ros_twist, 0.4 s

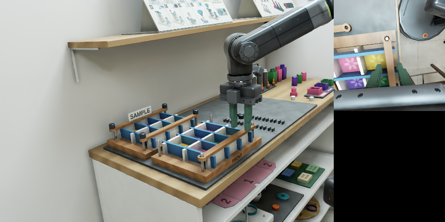R 281 343 95, 0 0 -100, -94 -35 0, 34. Base. Camera -386 845 414, 88 -36 -30, -40 -91 -9

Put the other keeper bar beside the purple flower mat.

twist: {linear: {x: 0.075, y: -0.007, z: 0.072}, angular: {x: 0.01, y: 0.00, z: -0.56}}
gripper: {position: 0.024}
cmd_vel: {linear: {x: 0.000, y: 0.000}, angular: {z: 0.000}}
